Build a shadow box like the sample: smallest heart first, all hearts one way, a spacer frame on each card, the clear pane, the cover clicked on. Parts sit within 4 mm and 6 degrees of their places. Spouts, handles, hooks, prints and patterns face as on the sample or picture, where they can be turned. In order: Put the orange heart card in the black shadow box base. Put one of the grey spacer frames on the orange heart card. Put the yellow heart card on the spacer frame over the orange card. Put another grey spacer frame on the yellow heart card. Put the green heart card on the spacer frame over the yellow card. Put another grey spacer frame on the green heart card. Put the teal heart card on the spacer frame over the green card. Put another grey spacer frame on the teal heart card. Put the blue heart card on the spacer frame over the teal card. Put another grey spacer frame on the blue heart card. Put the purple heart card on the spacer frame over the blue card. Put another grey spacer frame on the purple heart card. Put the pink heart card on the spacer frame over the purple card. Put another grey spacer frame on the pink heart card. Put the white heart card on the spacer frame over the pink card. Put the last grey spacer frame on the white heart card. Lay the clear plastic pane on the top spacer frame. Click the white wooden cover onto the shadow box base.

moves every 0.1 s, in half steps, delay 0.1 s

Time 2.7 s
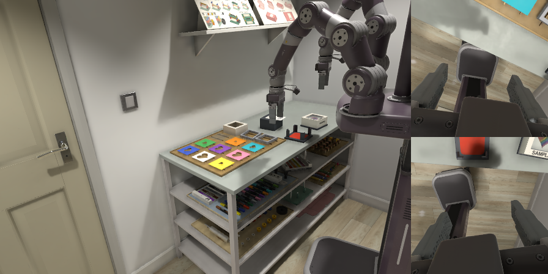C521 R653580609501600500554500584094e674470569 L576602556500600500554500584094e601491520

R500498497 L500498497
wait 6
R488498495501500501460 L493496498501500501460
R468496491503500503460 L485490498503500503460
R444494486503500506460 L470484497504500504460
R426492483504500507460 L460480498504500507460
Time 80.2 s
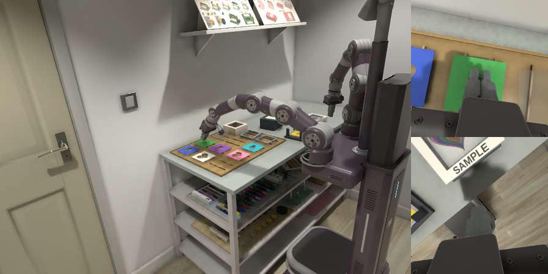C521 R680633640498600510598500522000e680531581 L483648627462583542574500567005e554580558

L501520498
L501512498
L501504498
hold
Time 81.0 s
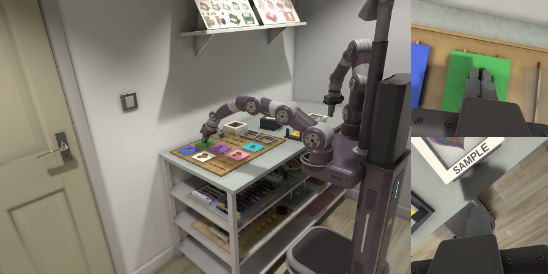C521 R680633640498600510598500522000e680531581 L483653626462583542574500567005e553582559

hold
L501498498
hold
hold
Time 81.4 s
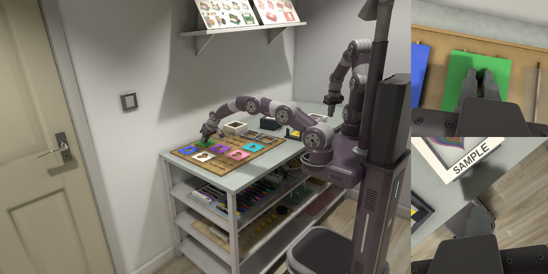C521 R680633640498600510598500522000e680531581 L483652626462583542574500567012e553582559

L503486499
L508474498
L530468498498498499500
L556472497497498498500
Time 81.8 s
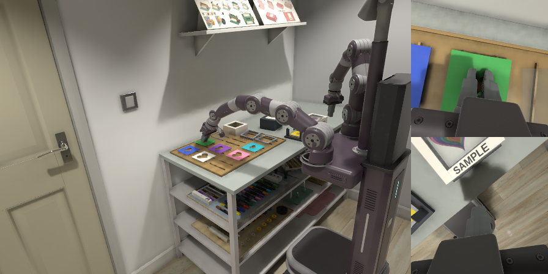C521 R680633640498600510598500522000e680531581 L483650627462583542574500567012e554580558

L583478500496500495500
L600484499496500495500
L612488499496500495500
L617490498496500495500
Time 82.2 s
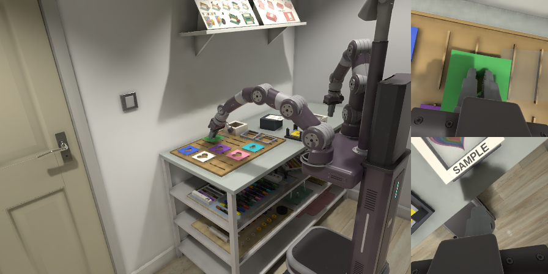C521 R680633640498600510598500522000e680531581 L498646627464584540574500568012e563568558

L619490499496500495500
L619490499495498497500
L620490497495498497500
L620490498
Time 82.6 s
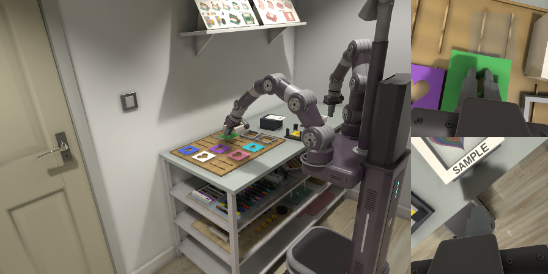C521 R680633640498600510598500522000e680531582 L525643627465586537573501569012e579556556

L620490498498500496500
L620492498
L617492498
L618492496499498497500
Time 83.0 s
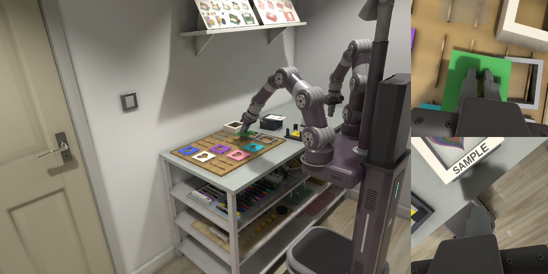C521 R680633640498600510598500522000e680531582 L546642627466587536573500569012e589552554

L618490496501498498500
L618490496
L615490497502500501500
L613492498
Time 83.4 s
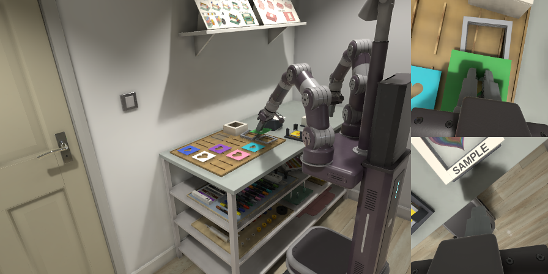C521 R680633640498600510598500522000e680531582 L570640627465587536572500570012e601549551

L610492498502500501500
L608492497502498501500
L608490497503498502500
L605490498503500502500
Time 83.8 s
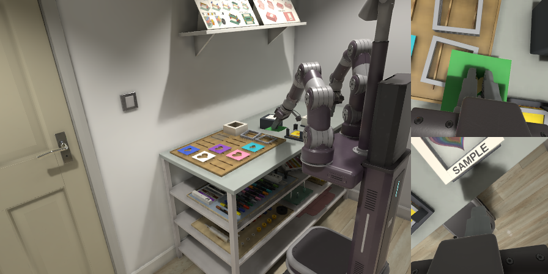C521 R680633640498600510598500522000e680531582 L596638627463585537571500570012e614549549

L598492498503500502500
L587494498503500502500
L566494497503500502500
L546496498
